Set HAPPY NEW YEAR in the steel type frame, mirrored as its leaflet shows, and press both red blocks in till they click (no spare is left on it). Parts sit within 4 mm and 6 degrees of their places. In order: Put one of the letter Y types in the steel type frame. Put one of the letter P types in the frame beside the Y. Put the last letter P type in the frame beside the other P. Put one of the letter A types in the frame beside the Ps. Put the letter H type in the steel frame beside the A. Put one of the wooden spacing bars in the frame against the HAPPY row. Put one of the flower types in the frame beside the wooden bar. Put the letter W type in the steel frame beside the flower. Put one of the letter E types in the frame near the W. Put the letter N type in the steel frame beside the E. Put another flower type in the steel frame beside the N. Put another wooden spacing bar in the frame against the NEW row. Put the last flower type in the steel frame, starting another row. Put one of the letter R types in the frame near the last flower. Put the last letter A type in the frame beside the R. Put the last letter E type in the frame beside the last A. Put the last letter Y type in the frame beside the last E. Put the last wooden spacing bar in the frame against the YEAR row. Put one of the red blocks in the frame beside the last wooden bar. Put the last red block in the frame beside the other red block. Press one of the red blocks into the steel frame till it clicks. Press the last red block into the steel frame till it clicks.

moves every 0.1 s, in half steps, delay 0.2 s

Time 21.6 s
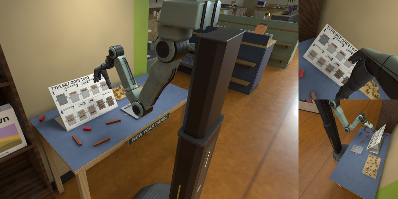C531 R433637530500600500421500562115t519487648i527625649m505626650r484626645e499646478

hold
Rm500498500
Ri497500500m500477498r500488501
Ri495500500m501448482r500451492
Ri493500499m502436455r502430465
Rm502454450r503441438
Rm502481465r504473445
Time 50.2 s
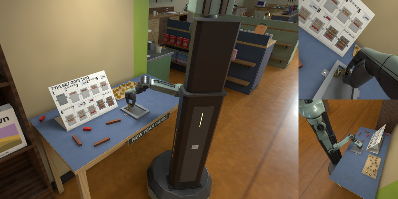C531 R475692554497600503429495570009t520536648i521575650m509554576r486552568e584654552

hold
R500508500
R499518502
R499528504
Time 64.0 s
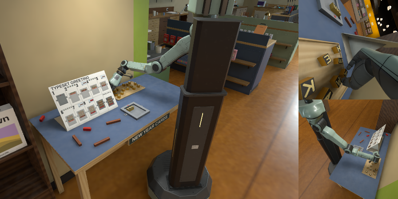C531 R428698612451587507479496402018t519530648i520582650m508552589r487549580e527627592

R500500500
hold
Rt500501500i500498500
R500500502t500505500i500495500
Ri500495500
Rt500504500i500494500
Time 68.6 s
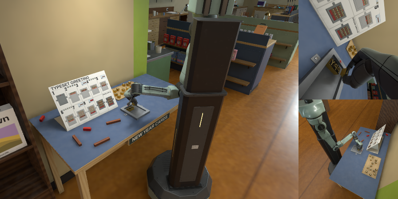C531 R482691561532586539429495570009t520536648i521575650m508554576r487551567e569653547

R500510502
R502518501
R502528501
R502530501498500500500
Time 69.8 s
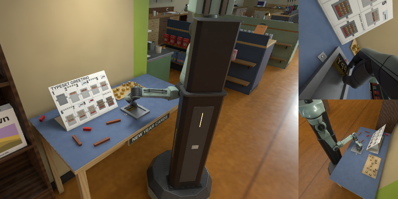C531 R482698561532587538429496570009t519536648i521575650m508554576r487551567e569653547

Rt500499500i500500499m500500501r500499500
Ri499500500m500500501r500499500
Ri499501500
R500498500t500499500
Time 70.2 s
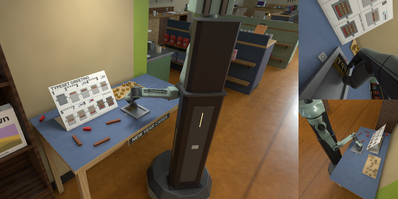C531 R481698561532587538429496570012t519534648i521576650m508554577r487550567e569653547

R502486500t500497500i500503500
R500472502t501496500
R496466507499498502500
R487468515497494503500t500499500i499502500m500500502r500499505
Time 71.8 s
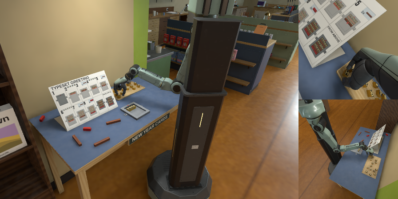C531 R449692597498600504404497529018t519530648i520583650m508552589r487548579e560651561

R497504505
hold
hold
R500514498500502500500
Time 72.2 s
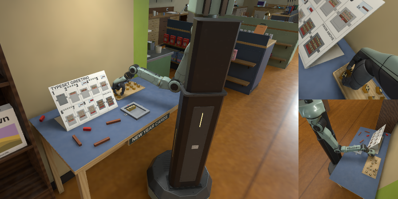C531 R448693599496600501404496526018t519530648i520582650m508552589r487548579e559650563

R499524496
R501524498500502500500
R502516500
R502510500
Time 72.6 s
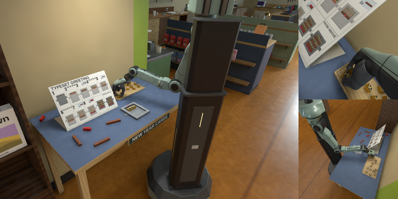C531 R447697599496600501404496527018t519530648i520582650m508552589r487548579e559651562

hold
R500502500
hold
Ri500498500
Rt500504500i500495500
R502502501i500495500
Ri500494500
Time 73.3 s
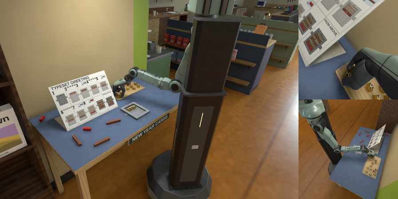C531 R448698598496600501404496528017t519530648i520582650m508552589r487548579e560651562

R500502500t500504500i500499500
Rt500504500
hold
Rt501502499i501496499
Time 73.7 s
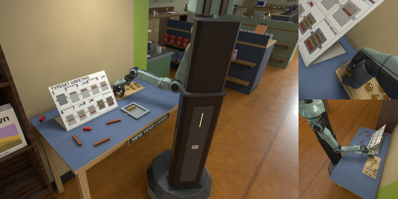C531 R448698599496600501404496528012t519534649i520578650m508552589r487548579e560651562

Rt501506498i502490498m500500498r500500498
Rt501512497i502486496m500500496r500500496
R500498500t502514496i502487496
R500486500m500500496r500500496
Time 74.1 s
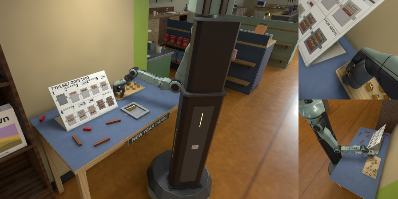C531 R448698599496600501404496528010t519534648i521575650m508552587r487548577e560651562

R500470500m500500496r500500497
R503456497m500500496r500500497
R510454491500504500500t502513497m500500496r500501497
R527470475500508498500
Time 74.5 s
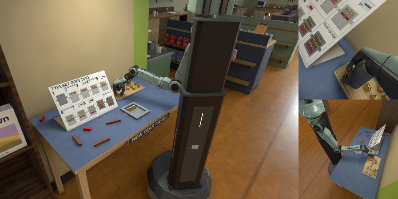C531 R448693598496600501404495528009t519536648i522575650m508553582r487548573e560651562

R546490459500514498500m500500496r500501497
R566498440500520500500
R583498423500526500500m500501497r500501498
R594500417500528500500
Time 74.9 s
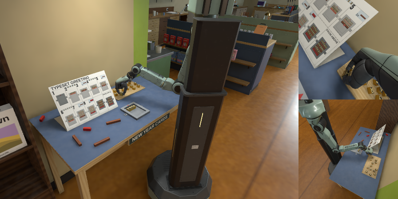C531 R458689590496600502408496538009t519535648i522575650m508553578r487550569e570653557

R596500416500528498500m500501499r500502499
R583500425500524498500
R570502437498522499500
R549510456498516499500
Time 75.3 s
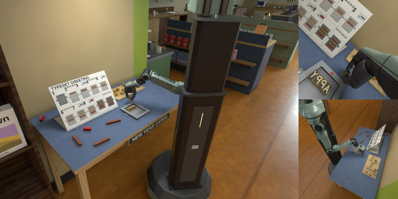C531 R478688572496600503417495556010t519535648i522575650m508554576r487551568e591654552

R529518473500508498500
R511514487
hold
R500500500
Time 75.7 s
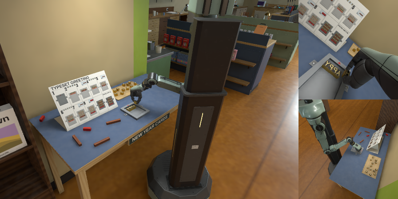C531 R485691565496600503422495563010t519535648i522575650m508554576r487552568e598653553

hold
R500500500498500500500
R503508503495502503500
R503514505491504506500
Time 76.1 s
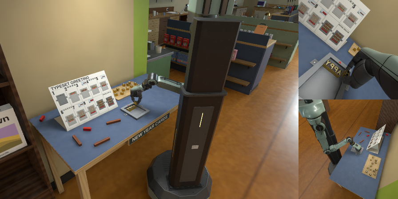C531 R485691565496600502422496563010t519535648i522575650m508554576r487552568e598653553

R500514502493502506500t503513497r499500499
R498510499495502503500
hold
R497502497500500502500
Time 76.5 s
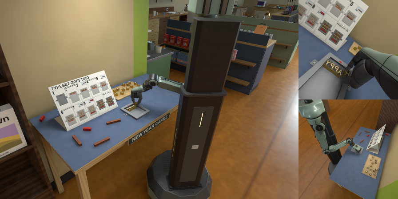C531 R485694565493600497424497564010t520535648i522575650m508554576r486552567e600653552

R500504498
R500506500
R500508500501500498500
R500510498505500495500
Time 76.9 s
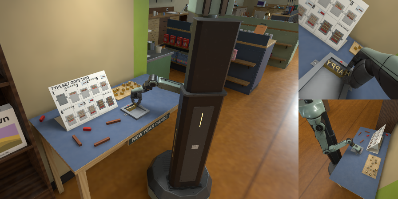C531 R485695565492600497424496564010t520535648i522575650m508554576r486552567e601653553

R498510499507500494500
R498508499507500494500
R500504498505500497500
hold
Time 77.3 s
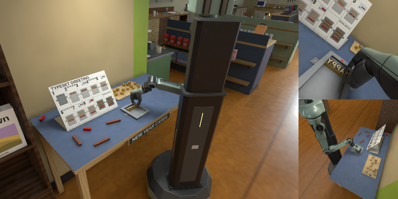C531 R485697565496600502423496564010t520535648i522575650m508554576r486552567e598653553

R500500500
hold
R500500500t502510498i501491498
R500500500t501503499i500497499
R500502500t500499500i500501500
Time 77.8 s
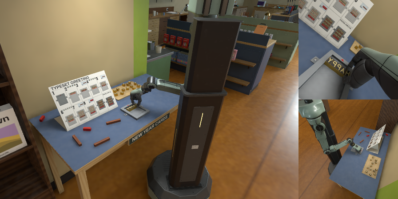C531 R485698565497600503423496564010t520535648i522575650m508554576r486552567e598653553

hold
Rt500499500
Ri500501500
R500498500t500497500i500503500
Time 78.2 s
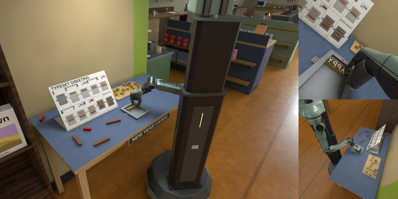C531 R485698565497600503423496564013t520533649i521577650m508554576r486552567e598653553

R500490500t500496500
R500480500t500498500i500503500m500500501r500499501
R500474500i499502500m500499506r500498506
R502476500i499502500m500498509r501497508
R500486500m500498509r501497508
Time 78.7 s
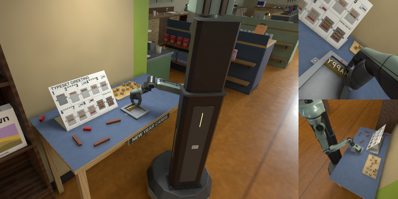C531 R485695565497600503423496564017t520530649i521580650m508554577r486551568e598653553

R500496500m500500506r500499506
Rm500500503r500500504
Rm500501502r500501503
R500500498t499498500i499502500m500501502
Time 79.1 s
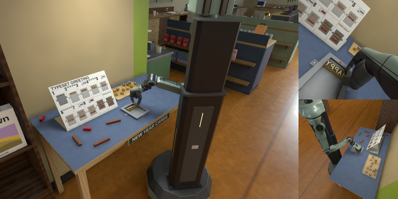C531 R485692565497600503423496564017t520531648i521582650m508552587r486548577e597653553

R493500489500494500500t500494500i499505500r500500501
R485500479500486500500t500491500i499508500
R470498460500472498500t500490500i499510500
R455496441498460499500t500489500i500511500
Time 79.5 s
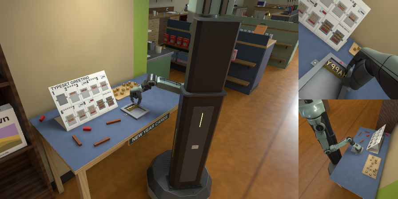C531 R484692563497600503421496562023t519527649i520585650m508553589r487549580e596653553

R444496425498448499500t500489500i500511500
R437496414498440500500t500489500i500511500
R432496409498438500500t500489500i500511500
R431496407498438500500t500489500i500511500
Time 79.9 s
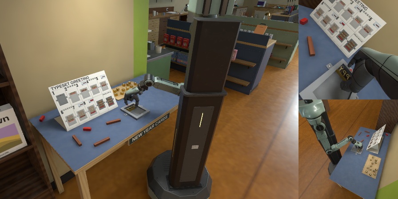C531 R474692549498600501405497532043t519514649i519599650m508553589r487548580e587654553

R432494409498438499500t500488500i500511500
R434494411498438499500t500489500i500510500
R441500421498446500500t500491500i500508500
R450508436498456500500
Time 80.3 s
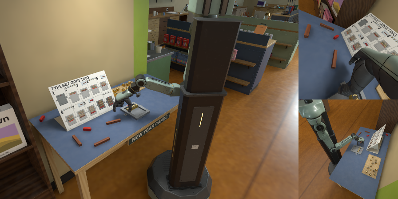C531 R459691529499600500401499485065t519499649i519614650m508553589r487548580e569653550

R467516454498468500500
R482522473498482500500
R493516489496492501500
R499506496
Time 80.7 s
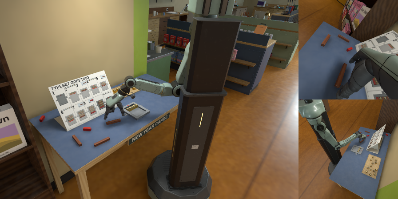C531 R449694516500600500410500457074t519492649i519618651m508553589r487548580e558651548

hold
hold
R500514502
R501526504502502501500
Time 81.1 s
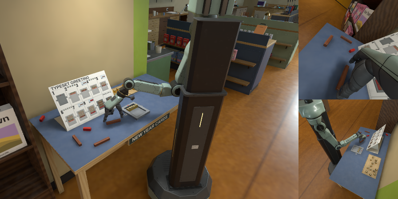C531 R449695515499600499411499455074t519492649i519618651m508553589r487548580e558651548

R501526504
R502518500
hold
hold
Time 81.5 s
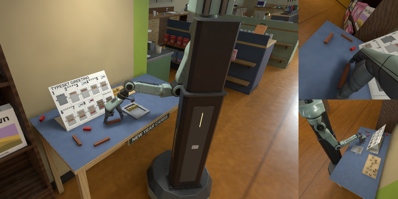C531 R449700515499600500410499456074t519492649i519618651m508553589r487548580e559651548

R500500500
hold
Rt500502500
Rt500505500i500499499
R500500502
Rt500504500i500500499
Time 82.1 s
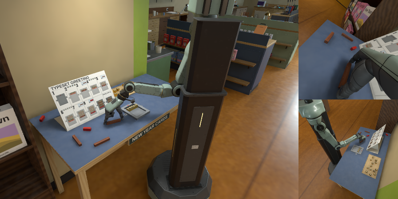C531 R449700515499600500410499455071t520495649i519617651m508553589r487548580e559651548

Ri500504499
R502500500t500509501i500499500m500500498r500500498
Rt500514502i500493501m500500496r500500496
Rt500514502i500490502
R500500500t500515502i500490502m500500496r500500496
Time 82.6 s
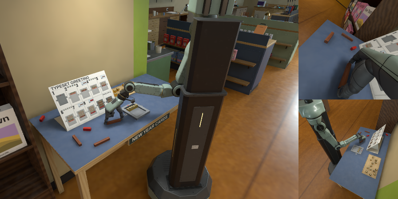C531 R449700515498600500410498456067t519497649i519615651m508553588r487548579e559651548

Rm500500496r500500497
R500496500t501514501m500500496r500500497
R500484500m500500496r500501497
R500468500
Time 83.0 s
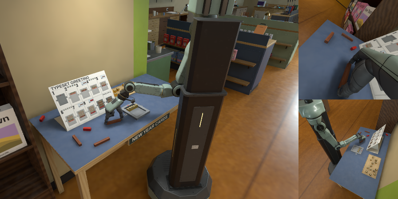C531 R449700515499600500410499456066t519498649i519614651m508553582r487548574e559651548

R503454503m500500497r500501497
R508448508500498498500m500500497r500501497
R522466524500492498500
R539488542500488500500m500501498r500501498
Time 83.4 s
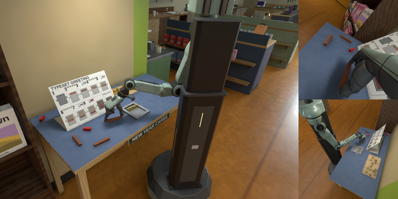C531 R450693516498600500411498455066t520498649i519614651m508553578r487550570e559651548

R559500568500482500500
R576500587500478498500
R586500595500476498500
R586500595500474498500
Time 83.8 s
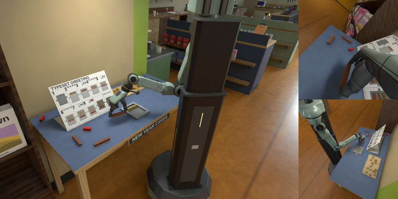C531 R460689528498600499416498446067t520498649i519614651m508554576r486551568e569653552

R578502587501476498500
R567504575501480498500
R547510553501484498500
R528516533501490498500
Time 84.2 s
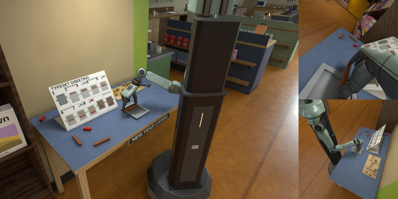C531 R478689547498600499427497431067t520498649i519614651m508554576r486551568e579654553

R512514516
hold
R500500500
hold
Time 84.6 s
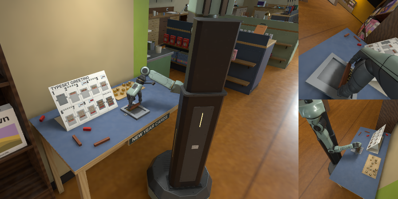C531 R483692553498600499432498427067t520498649i519614651m508554576r486551568e581654553

R500502500501500498500
R500508500503500495500
R500514500507500494500
R498516499507500494500
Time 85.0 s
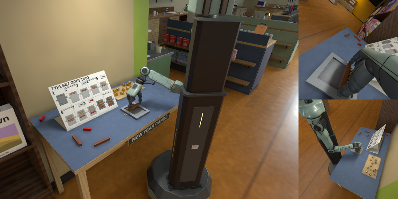C531 R483692553500600500432500427067t520498649i519614651m508554576r486551568e580654553

R498512499
R500508500
R500506500
R498504499
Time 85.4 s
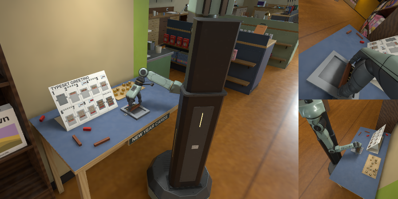C531 R483695553503600503432504427067t520498649i519614651m508554576r486551568e579654554

R495500497
hold
R498500499
R500502502497500505500
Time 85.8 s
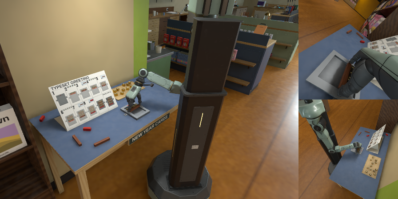C531 R483696553503600503432504427067t520498649i519614651m508554576r486551568e579654554

R501504504494500508500
R497502505
R494502508499500502500
R489502513498500500500
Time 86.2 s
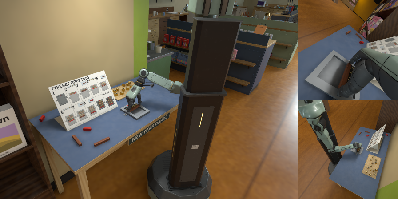C531 R482696553500600500432500427067t520498649i519614651m508554576r486551568e580654553

R485500516
R483500516t499514501r500501499
R483500516
R487500513
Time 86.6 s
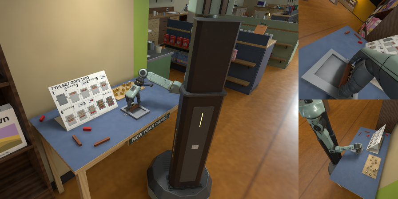C531 R480697556500600499432499427067t520498649i519614652m508554576r486551568e577654555

R490498510
hold
hold
R500502500
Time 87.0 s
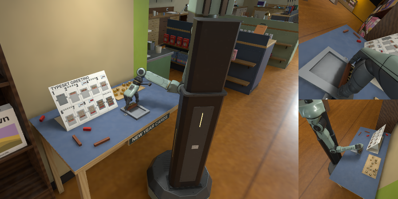C531 R477697559500600499432499427067t520498649i520614652m508554576r486552567e574654556

R502502500
R502500500
hold
hold
